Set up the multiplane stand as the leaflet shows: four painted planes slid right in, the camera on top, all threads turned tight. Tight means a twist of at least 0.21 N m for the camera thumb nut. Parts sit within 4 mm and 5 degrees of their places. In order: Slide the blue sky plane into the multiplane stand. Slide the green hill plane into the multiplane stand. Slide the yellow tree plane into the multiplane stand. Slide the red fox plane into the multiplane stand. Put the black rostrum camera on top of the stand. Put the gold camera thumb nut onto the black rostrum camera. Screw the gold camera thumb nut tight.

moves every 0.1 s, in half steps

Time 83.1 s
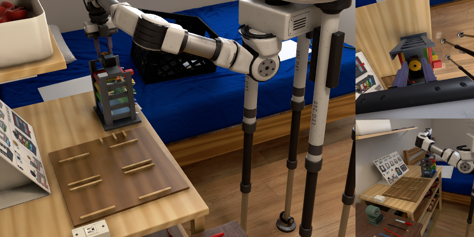C531 R427660638499600501585501552031e478612563

R500500500500382500500
R498500499500382500500e496508499
R500498500499382502500e496506501
R500502500500382500500
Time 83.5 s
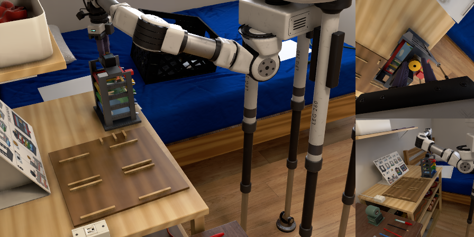C531 R427660638499600501517499599031e477614563

R500500500500382500500e500500500
R500500500498382499500
R500500500498382499500e502498501
R500498500499382502500e499506498
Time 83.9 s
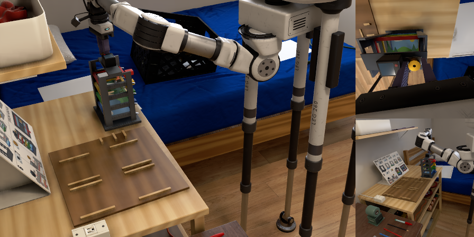C531 R427660638499600500436499577031e478612563

R500500500500382500500
R500502500500382500500
R500500500500390500486
R502500501500430500500
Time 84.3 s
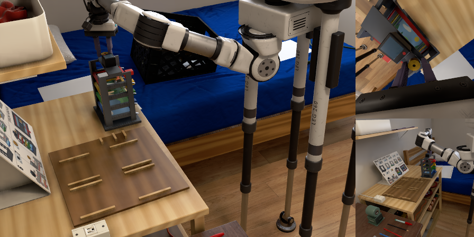C531 R427660638499600501400499504031e479610563

R500500500500472500500
R500500500
hold
hold
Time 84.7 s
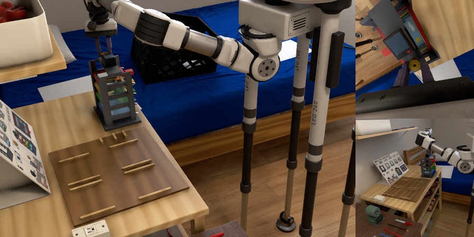C531 R427660638499600501400499492025e479610563

R498500499500508500500
R498500499500548500500
R498500499500590500500
R498500499500612500500
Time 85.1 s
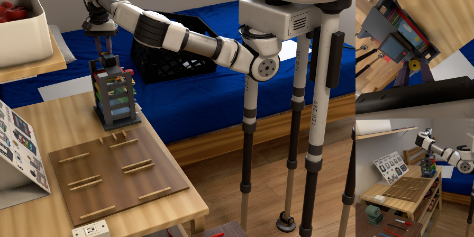C531 R427660638499600501403499524025e478612563

R498500499500616500500
R498500499500618500500
R498500499500618500500
R498500499500618500500
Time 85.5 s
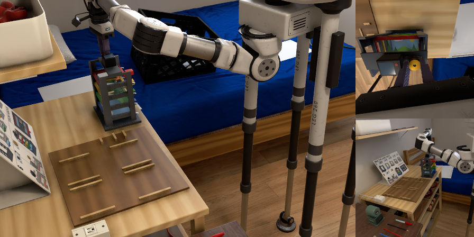C531 R427660638499600500454499589025e477616563

R498500499500618500500
R498500501500618500500
R498500501500618500500e489528503
R498500501501618498500
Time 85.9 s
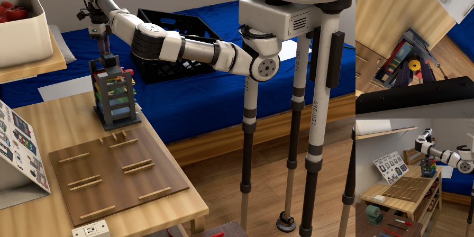C531 R427660638499600500536500593025e475621562

R498500501500618500500
R498500501500618500500
R498500501502618501500
R498500501502618501500e500496500
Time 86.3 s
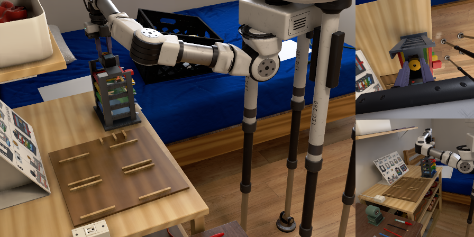C531 R427660638499600500594501535025e474624563

R498500501500618500500
R498500501500618500500
R498500501501618498500
R499500502501618498500e499504502
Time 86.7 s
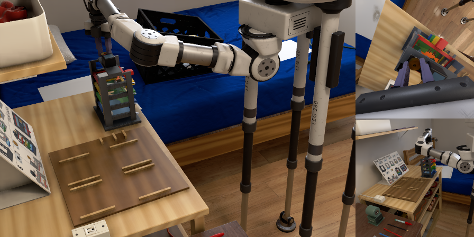C531 R427660638499600500588501453025e473625563

R499500502501616498500e504486501
R499500502500618500500
R499500502500618500500
R499500502501616498500
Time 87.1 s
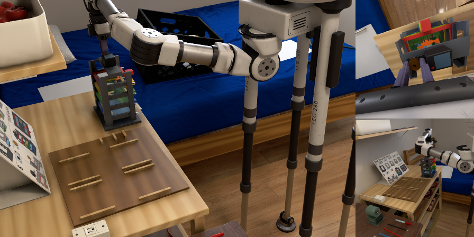C531 R427660638499600500523501403025e474624563

R499500502500616500500e502492501
R500500500500616500500
R500500500500610500510e502494499
R500500500500570500506
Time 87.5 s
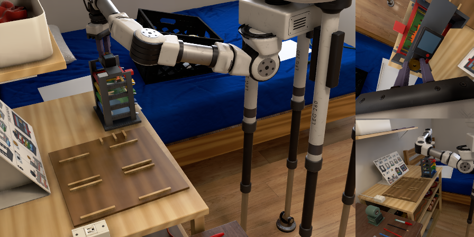C531 R427660638499600500444500417025e474624563

R500500500500528500500
hold
hold
hold
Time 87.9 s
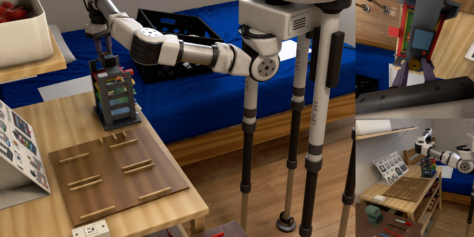C531 R427660638499600500435499424031e474623563

hold
hold
R500500500500452500500
R500500500500406500500
R500498500500384500500
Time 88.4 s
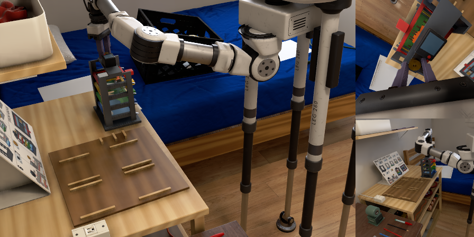C531 R427660638499600500472500404031e474622563

R500500500500384500500
R500500500500384500500
R500500500500384500500
R500500500500382500500
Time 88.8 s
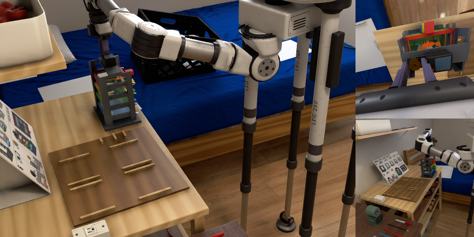C531 R427660638499600500554501416031e475619563

R500500500500382500500
R500500500499384502500
R499500502500384500500
R500500500500384500500
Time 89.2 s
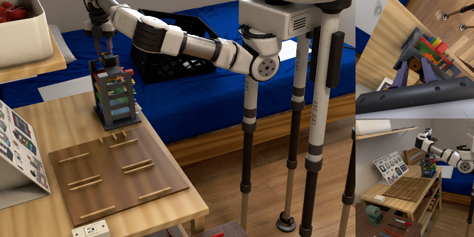C531 R427660638499600500599501484031e477615563

R500500500500384500500e504492499
R500498500499384502500e501500498
R500500500500384500500
R500500500500384500500e500500500
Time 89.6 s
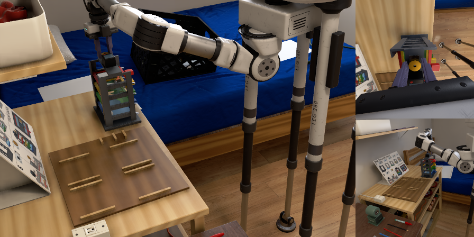C531 R427660638499600500577500563031e478613563

R500500500500384500500e500500500
R500500500500384500500
R500500500499382502500e498502499
R500500500499382502500
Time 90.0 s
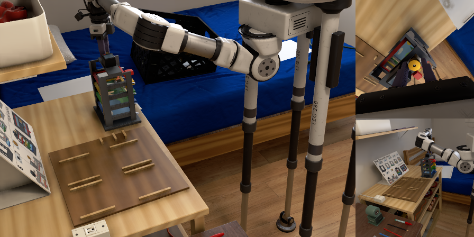C531 R427660638498600501504499600031e478613563

R500502500500384500500e500502500
R500498500500384500500e498506501
R500500500500384500500
R500500500500384500500e500498500
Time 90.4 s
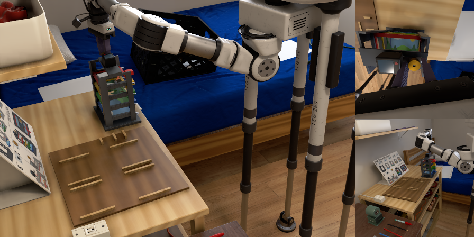C531 R427660638499600501428499569031e478613563

R500500500500384500500e498502499
R500500500500384500500
R500500500500390500486
R500498500500430500500
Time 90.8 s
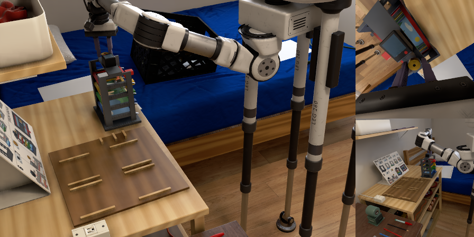C531 R427660638498600501400498497031e478611563

hold
R498500499500496500500
R500500500500508500500
R500500500500546500500
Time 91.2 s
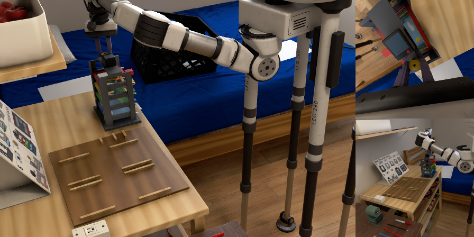C531 R427660638499600501400499498025e479611563

R500500500500590500500
R498500499500612500500
R498500499500616500500
R498500499500616500500
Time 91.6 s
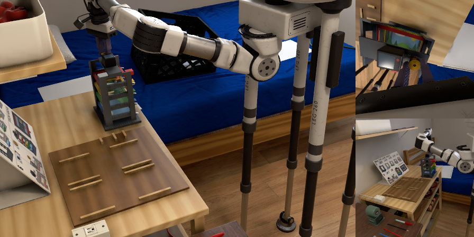C531 R427660638499600501429499570025e477615563

R498500499500616500500e490528499
R498500499500616500500
R498500501500616500500
R498500501500618500500
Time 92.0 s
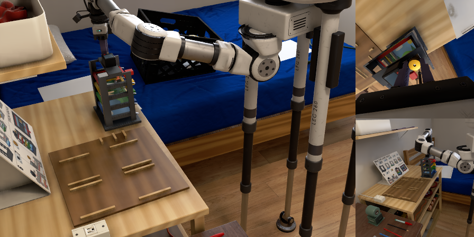C531 R427660638499600501505499600025e475620562

R498500501500618500500
R498500501500616500500
R498500501500616500500
R498500501500616500500
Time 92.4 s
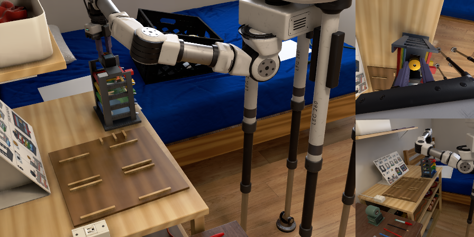C531 R427660638499600500578501563025e474623562

R498500501500616500500
R498500501500618500500e502492501
R498500501501618498500
R498500501501616498500
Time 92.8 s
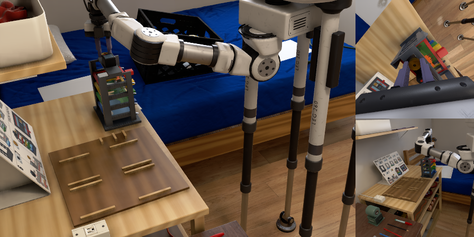C531 R427660638499600500599501483025e474623562

R499500502500616500500
R499500502500616500500e502492501
R499500502500618500500
R499500502500618500500
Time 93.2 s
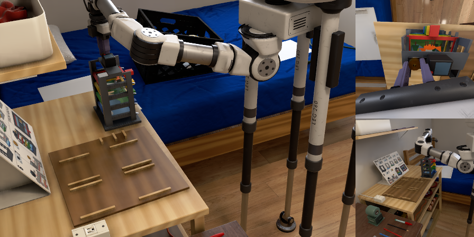C531 R427660638498600500552501415025e474623562

R499500502501616498500
R499500502501616498490e502498501
R499500502500616500500e504486499
R500500500500616500500
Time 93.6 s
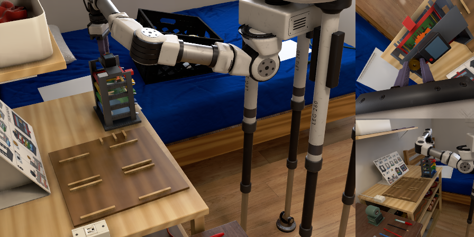C531 R427660638499600500472500404025e474623563

R500500500500610500510
R500500500500570500506
R500500500500526500500
R500500500500504500500
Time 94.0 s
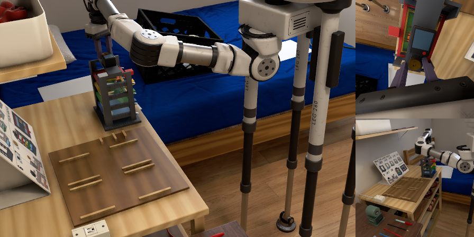C531 R427660638499600500435499424035e473625563

hold
hold
hold
hold
R500500500500454500500
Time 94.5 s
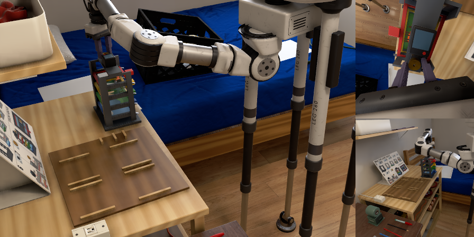C531 R427660638499600500437499422031e473625563

R500500500500406500500
R500500500500384500500
R500500500500384500500
R500500500500384500500
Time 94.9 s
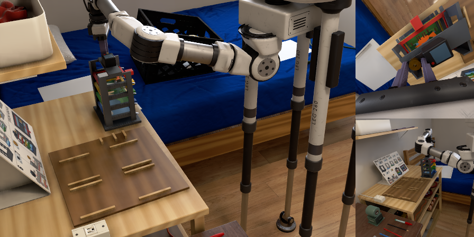C531 R427660638499600500514501401031e474622563

R500500500500384500500
R500500500500384500500
R500500500500384500500
R500500500500384500500
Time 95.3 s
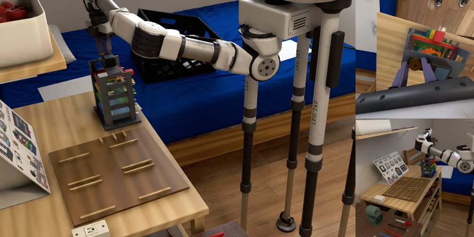C531 R427660638499600501583501445031e475618562

R500498500500382500500
R500500500499382502500
R500500500499384502500e512472503
R500500500500384500500e506488502
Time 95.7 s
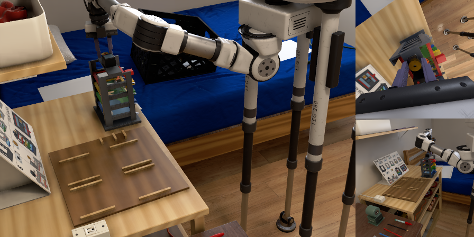C531 R427660638498600500596502526031e477613563

R500500500500384500500e500500500
R500500500500384500500
R500500500500384500500e498504499
R500498500500384500500
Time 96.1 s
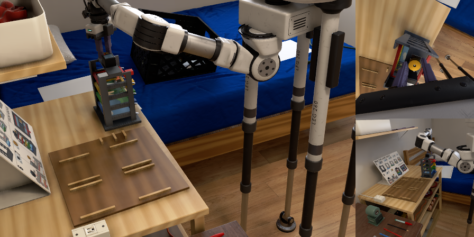C531 R427660638499600501545500590031e477613563

R500502500500384500500e500498500
R500498500499382502500e498502499
R500500500500384500500
R500500500500384500500e500500500
